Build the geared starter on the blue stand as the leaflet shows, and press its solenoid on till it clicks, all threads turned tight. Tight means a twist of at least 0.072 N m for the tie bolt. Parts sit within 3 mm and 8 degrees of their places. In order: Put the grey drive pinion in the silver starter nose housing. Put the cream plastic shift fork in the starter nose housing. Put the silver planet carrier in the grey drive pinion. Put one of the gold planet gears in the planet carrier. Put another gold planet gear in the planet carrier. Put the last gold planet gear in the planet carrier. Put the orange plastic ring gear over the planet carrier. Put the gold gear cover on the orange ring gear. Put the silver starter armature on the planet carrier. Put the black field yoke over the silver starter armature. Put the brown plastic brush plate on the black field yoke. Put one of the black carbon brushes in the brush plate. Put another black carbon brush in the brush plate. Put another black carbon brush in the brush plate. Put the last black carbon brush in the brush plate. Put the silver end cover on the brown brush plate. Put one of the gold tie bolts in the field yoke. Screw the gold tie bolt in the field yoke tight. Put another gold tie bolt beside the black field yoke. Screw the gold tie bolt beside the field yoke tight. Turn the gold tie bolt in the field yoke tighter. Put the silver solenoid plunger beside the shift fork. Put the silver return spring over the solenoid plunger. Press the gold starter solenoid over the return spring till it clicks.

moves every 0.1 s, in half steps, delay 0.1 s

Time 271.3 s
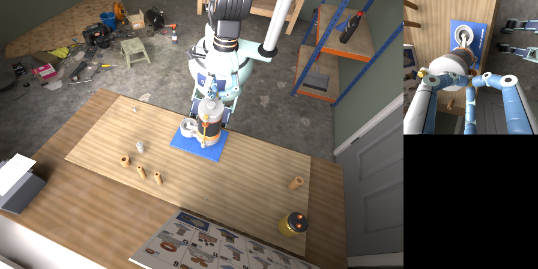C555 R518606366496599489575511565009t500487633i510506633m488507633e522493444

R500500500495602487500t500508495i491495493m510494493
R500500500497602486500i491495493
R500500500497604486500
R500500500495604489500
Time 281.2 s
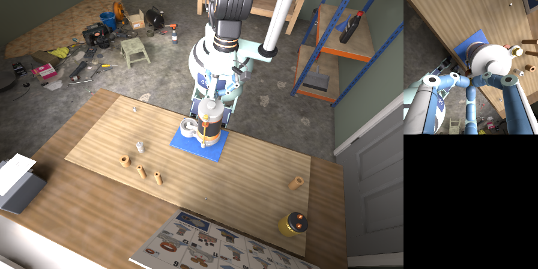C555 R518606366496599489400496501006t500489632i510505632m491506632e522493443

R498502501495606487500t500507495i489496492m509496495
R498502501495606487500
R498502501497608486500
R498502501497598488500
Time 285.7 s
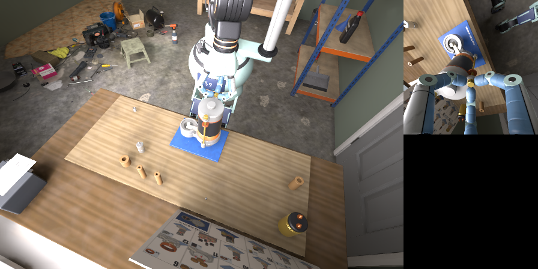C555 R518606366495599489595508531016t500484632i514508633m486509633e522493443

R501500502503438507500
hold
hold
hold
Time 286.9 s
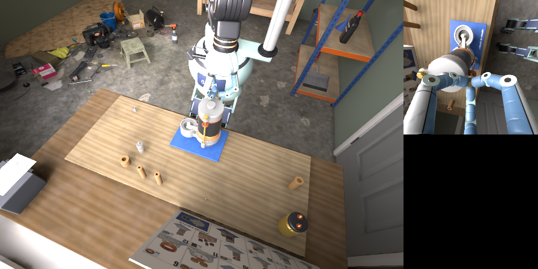C555 R518606366496599488576511564007t500488632i509505632m489507633e522493443

R500500500497604486500t500507496i490495492
R500502500497602488500i489494491m512492491
R500502500495602489500t500508495i488494490m513492490
R498502501495602487500
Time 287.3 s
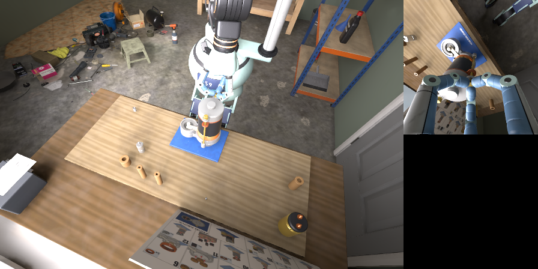C555 R518606366496599489600504492007t500489632i509505632m490507633e522493443

R497502499495604487500i487493489m514491489
R497502499497604486500t500509494i486492488m514490488
R497502499497604486500
R497502499495602487500i484492487m515489487
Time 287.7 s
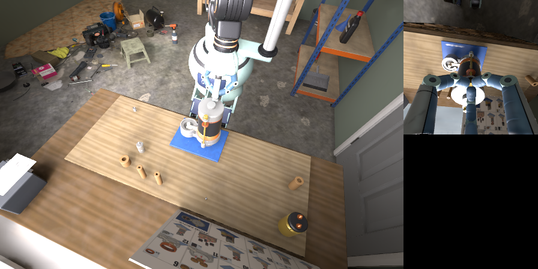C555 R518606366495599488573495432006t500489631i509505633m490507633e522493443

R498502501495602489500t500510493i484491485m516489486
R498502501497602486500
R498502501497604486500t500511493i482490484m517488485
R498502501495604487500
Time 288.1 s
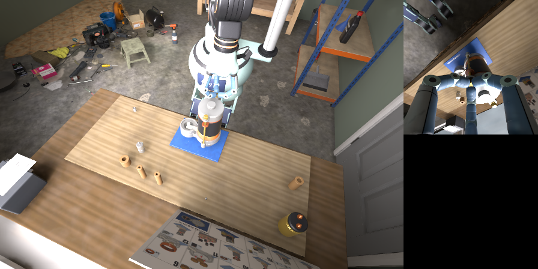C555 R519606366496599489494488401006t500489631i510506633m490507632e522493443

R498502501495602487500t500512492i481490483m518488484
R496502502495602487500
R496502502497602486500
R498502501497604486500
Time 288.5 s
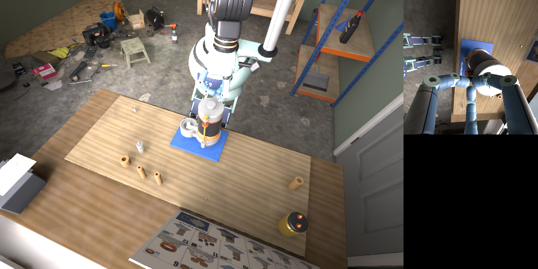C555 R519606366496599488426489434006t500489632i510505633m490507632e522493443

R498502501495602489500
R499502503495602489500
R499502503495602487500
R499502503495602487500t500513490i480491482
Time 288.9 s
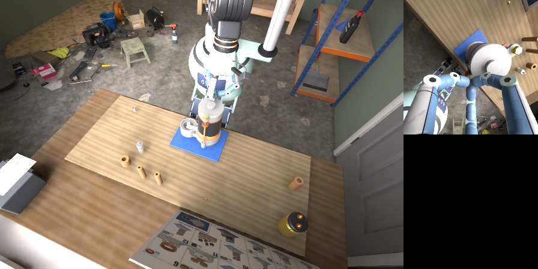C555 R518606366495599489400496505006t500489633i510505633m490506632e522493443

R499502503497602486500
R498502501497604486500
R500502500495604489500
R500502500495596489500
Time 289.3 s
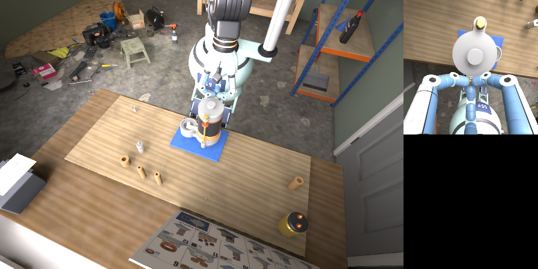C555 R518606366496599489433506574006t500488633i509505633m490506632e522493443

R500502500497558493500
R500502500499522498500
hold
hold
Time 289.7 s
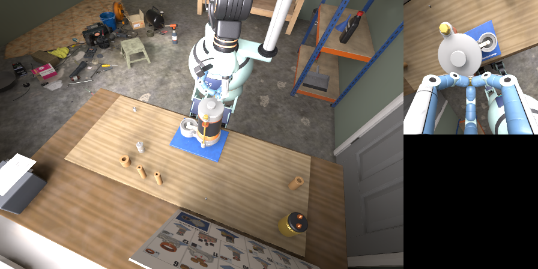C555 R518606366495599489473510596006t500489633i509505633m490506632e522493443

Rt500510492i485493487m514491489
R500504500t500504498i494497496m505497497
Rt500499500i501500500m499500500
Rt500497500i503502500m497502500
Rt500495500i505503500m495503500
hold
Rt500497500m498501500
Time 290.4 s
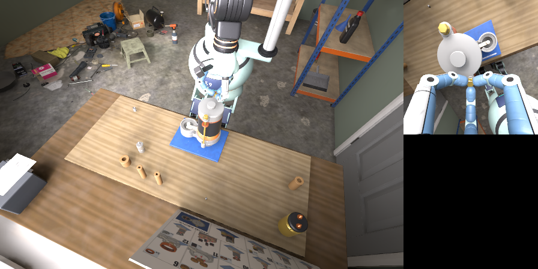C555 R518606366495599489473510596014t500485633i513507632m487508632e522493443

Rt500499500
R500500500500492500500
R500500500502456504500
R500500500504416509500i500501500
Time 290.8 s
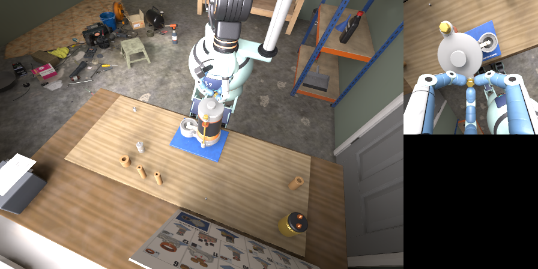C555 R518606366496599489467509594017t500483633i514508633m486508632e522493443

R500500500503398514500
R500500500503394514500
R500500500505392513500
R500500500505394513500
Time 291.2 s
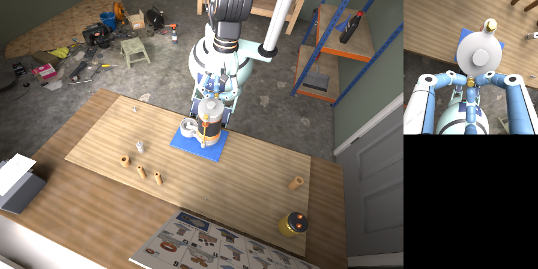C555 R518606366495599488416502554017t500483633i514508633m486508632e522493443

R500500500505394511500
R500500500505394511500
R498500501505394513500
R500500500503394514500
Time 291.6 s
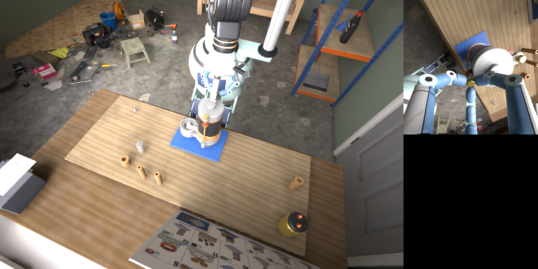C555 R518606366496599489406492467017t500483633i514508633m486508632e522493443

R500500500503394512500
R500500500505392513500
R500500500505394513500
R500500500505394513500
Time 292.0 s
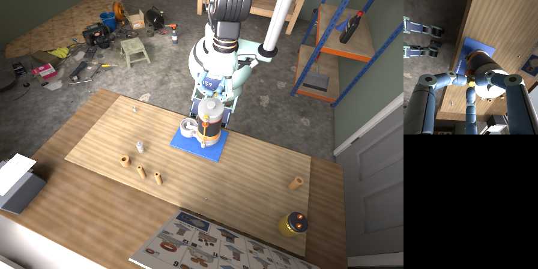C555 R518606366496599488450488414017t500483633i514508633m486508632e522493443

R500500500505394513500
R500500500505394513500
R500500500503394512500
R500500500503396512500
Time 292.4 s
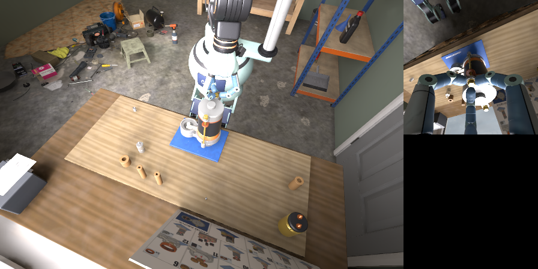C555 R518606366495599489528491404017t500483633i514508633m486508632e522493443

R500500500505394513500
R500500500505394513500
R500500500503394514500
R500500500503394514500
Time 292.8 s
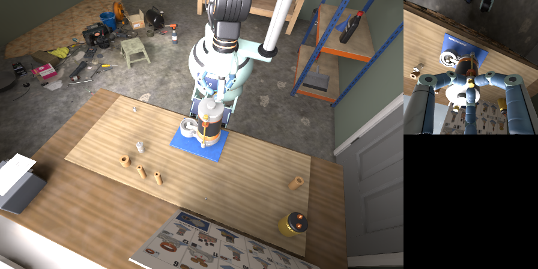C555 R518606366496599489592499462017t500483633i514508633m486508632e522493443

R500500500505394513500
R500500500505394513500
R500500500503394514500
R500500500503402512500
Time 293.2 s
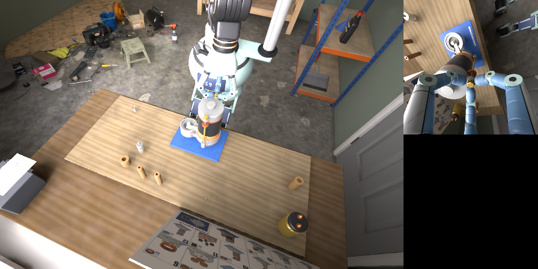C555 R518606366496599489591509540017t500483633i514508633m486508632e522493443

R500500500503438507500
R500500500501478502500
R500500500500496500500
R500500500
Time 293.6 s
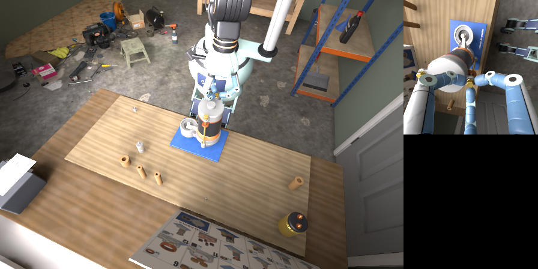C555 R518606366496599489570511571017t500483633i514508633m486508632e522493443

Rt500505500i496497500m504498500
hold
Rt500505500i496497500m504498500
Rt500500499i495498500m500499500
R500500500500508500500i495498500m499500500
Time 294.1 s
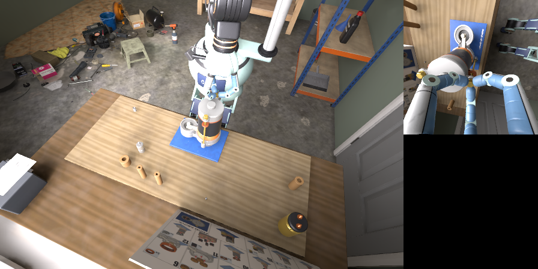C555 R518606366496599488570511571010t500487633i511506633m489507633e522493443

R499500498498544496500t500503498i496498498m504498498
R499500498496584491500t500505498i496498496m506497496
R501502497495602487500
R499502498495606487500i494497495m505496496
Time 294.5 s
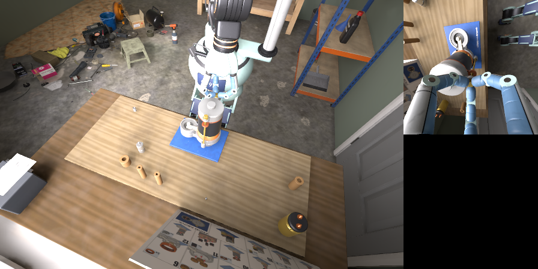C555 R518606366495599489589510545008t500488632i510505633m489507633e522493443

R500500500497608486500t500504498i493497495m505495496
R500500500497606486500i492496494m506494496
R499502498495606487500i491496493m507494495
R499502498495606487500t500505497i490496493
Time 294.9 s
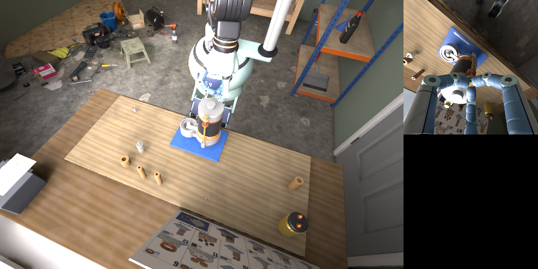C555 R518606366496599489594501467008t500489632i510505633m489507632e522493443

R499502498497606486500i489496492m508494494
R499502498497606486500
R499502498495608487500t500506496i488495491m509493493
R499502498495606487500
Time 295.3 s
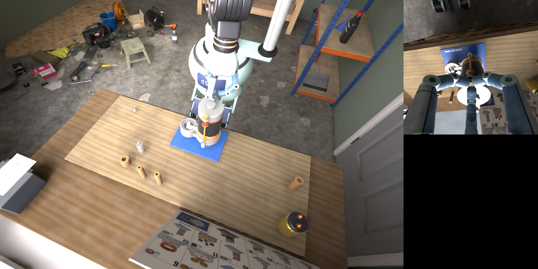C555 R518606366496599489542492410008t500489632i511505633m490508632e522493443

R497502499497606486500t500508496i485496490m509490492
R497502499497606486500
R498502501495606489500t500509494i484497489m509489491
R498504501495606489500
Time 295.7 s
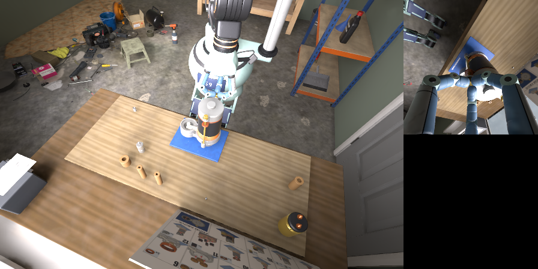C555 R518606366496599489473488404007t500489632i511503632m491508632e522493443

R498504501497606486500t500510493i483496489m510489491
R498504501497606486500
R498504501495608487500t500511491i482495487m511489489
R498504501495608487500
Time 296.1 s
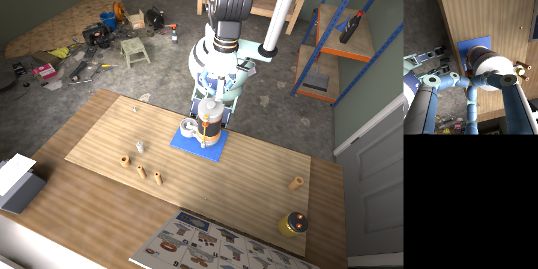C555 R518606366495599489408492462007t500489632i510504632m491507632e522493443

R498504501495606487500t500513491i481495486m513488489
R498504501497602488500t500514490i480495485m513486488
R500500500501486502500t501514489i478496484m513484487
Ri477497482m513482485
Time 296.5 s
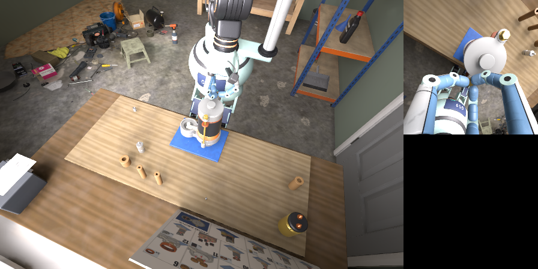C555 R518606366495599489408500539009t500488632i512502633m492511632e522493443

hold
R499502503
hold
R499502503500502500500
R499502503499516498500t501515489i479497483m515482484
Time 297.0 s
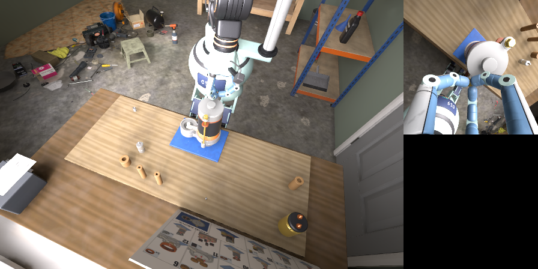C555 R518606365495599488401497514008t500488632i510503633m490510633e522493443

R499502503498528496500
R499502503498522496500
Ri478498482m514480484
hold
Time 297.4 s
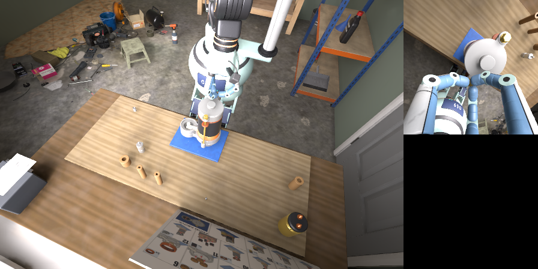C555 R518605365496599488404499527008t500488632i510502633m491510633e522493444

hold
Rt500509494i486498491m508488492
Rt500501499i498500499m501499499
Rt500498500i502501500m498501500
Rt500496500i504502500m496502500
Rt500494500i507505500m494502500
